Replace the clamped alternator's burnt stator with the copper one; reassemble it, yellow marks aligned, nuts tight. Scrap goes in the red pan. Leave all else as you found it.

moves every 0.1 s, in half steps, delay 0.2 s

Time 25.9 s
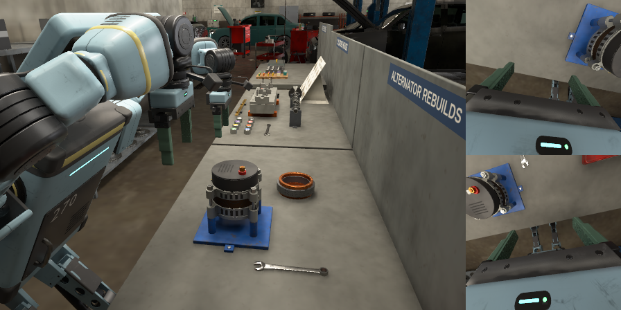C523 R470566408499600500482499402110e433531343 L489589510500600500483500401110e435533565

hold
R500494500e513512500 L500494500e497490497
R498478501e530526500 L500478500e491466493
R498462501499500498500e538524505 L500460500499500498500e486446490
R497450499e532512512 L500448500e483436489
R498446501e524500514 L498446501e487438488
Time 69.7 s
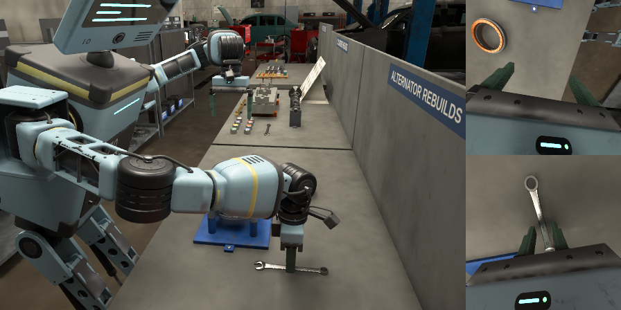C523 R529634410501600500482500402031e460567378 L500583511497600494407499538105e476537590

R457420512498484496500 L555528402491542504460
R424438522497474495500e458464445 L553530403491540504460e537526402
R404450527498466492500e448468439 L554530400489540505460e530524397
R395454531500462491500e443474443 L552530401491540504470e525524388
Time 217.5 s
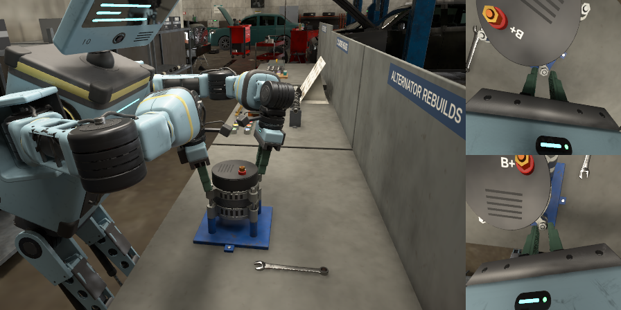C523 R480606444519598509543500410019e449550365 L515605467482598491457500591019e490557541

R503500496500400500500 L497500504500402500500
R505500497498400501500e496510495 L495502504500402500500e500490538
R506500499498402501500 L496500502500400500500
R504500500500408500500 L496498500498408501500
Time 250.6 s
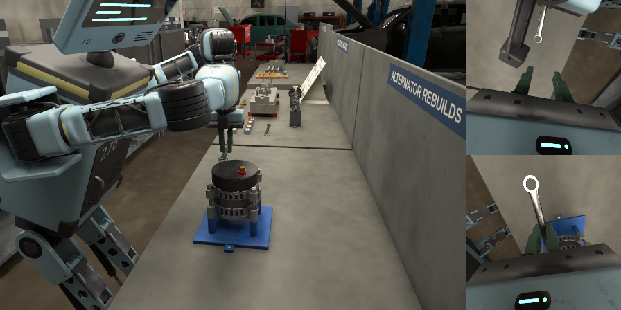C523 R498601500500600500599500485013e473545426 L490577529500600500401500514040e469539601

R591502471e500504513
R566504461
R537506462
R517502476
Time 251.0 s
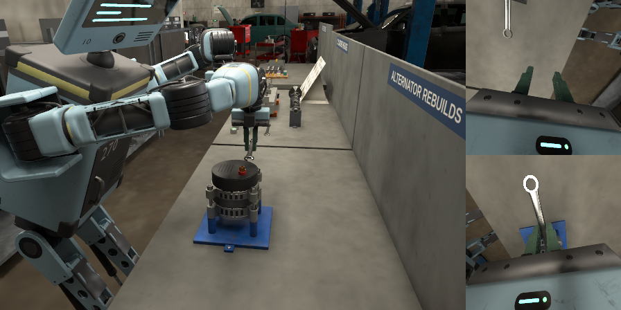C523 R514602495500600500599500485013e473547429 L490577529500600500401500514040e469539601

hold
R500500500
hold
hold
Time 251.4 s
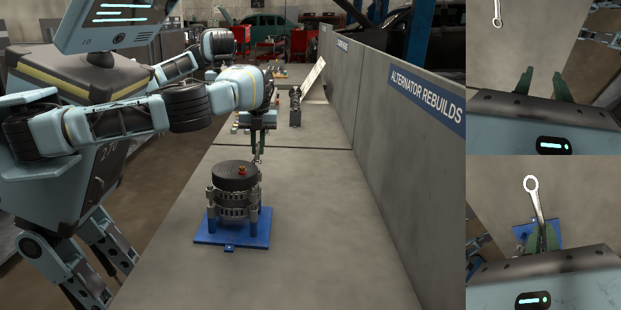C523 R516602492500600499599500485013e473547427 L490577529500600500401500514040e469539601

hold
R504512498500504500500
R508524498501508502500
R507522492503508501500
R502512486
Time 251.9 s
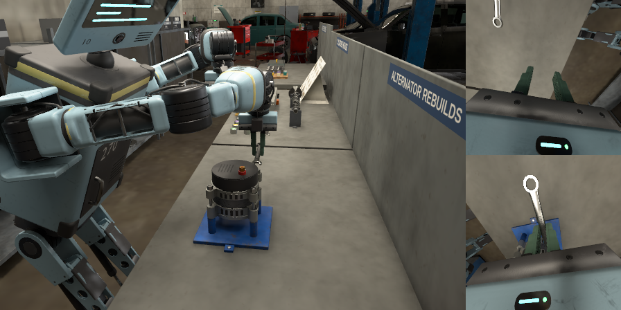C523 R517605492500600500598500483013e474549428 L490577529500600500401500514040e469539601

R505504487500506500500
R510500493500510500500
R519498493500520500500
R523500489497528499500
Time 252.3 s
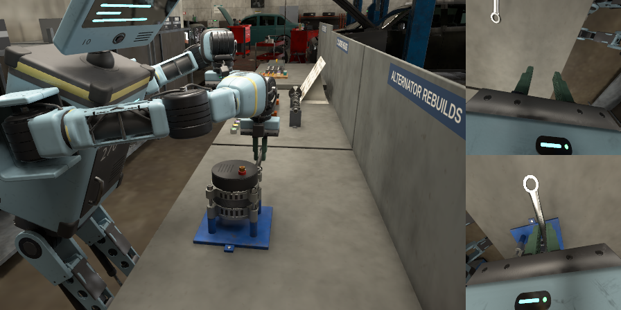C523 R518606489500600501597501477013e474550426 L490577529500600500401500514040e469539601

R521500483497526499500
R512500483499516498500
R504498485500508500500
R500498487500504500500
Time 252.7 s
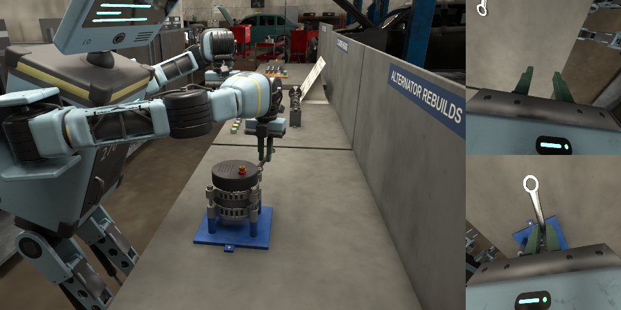C523 R522606486500600500591500459013e474550426 L490577529500600500401500514040e469539601

R506500490500514500500e497490495
R517500489500528500500e497492504
R520500486500536500500
R521500483500538500500
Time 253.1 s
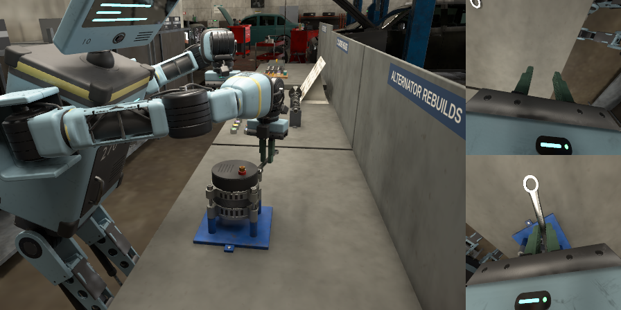C523 R524606484500600500585501447013e474549425 L490577529500600500401500514040e469539601

R522500481500540500500
R521500479500542500500
R520500477499540498500
R517500476499540498500
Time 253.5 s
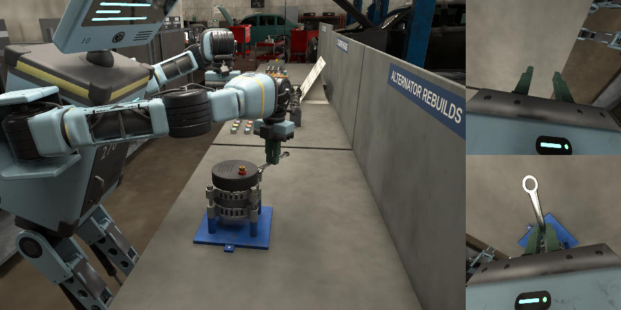C523 R528606481500600501567501426013e474550425 L490577529500600500401500514040e469539601

R516500474500542500500
R516500472498542501500
R515500471498542501500
R512500470498544501500e498494487
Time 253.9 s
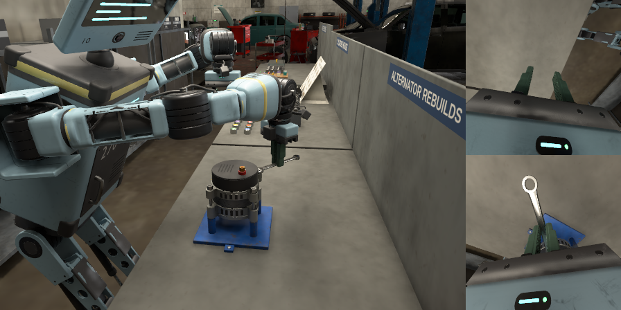C523 R531606477500600501546501411013e474551425 L490577529500600500401500514040e469539601

R511500468499544498500e500490482
R508500467497544499500
R506500466498544501500
R505500464498544501500
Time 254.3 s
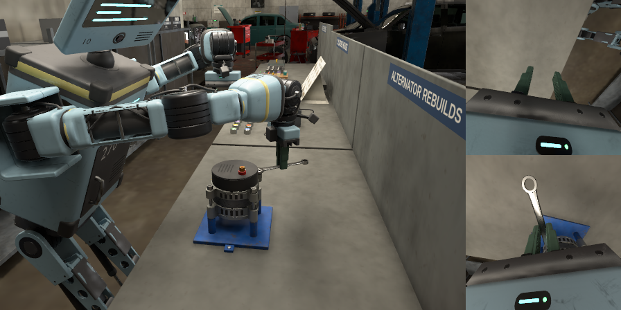C523 R533606473500600501520501402013e474550422 L490577529500600500401500514040e469539601

R502500463498546501500
R500500462498546501500
R498500463498544501500
R494500465496542502500
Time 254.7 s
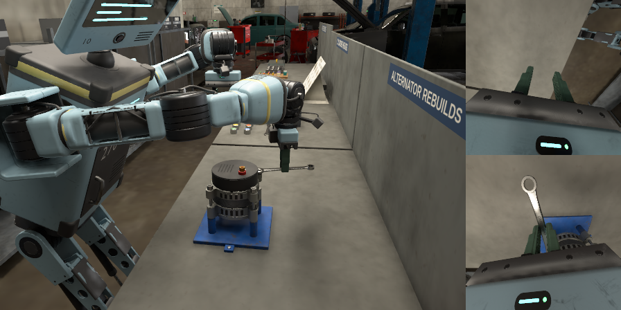C523 R533606467500600502492502400013e473550417 L490577529500600500401500514040e469539601

R496500473496530502500
R496500482
hold
hold
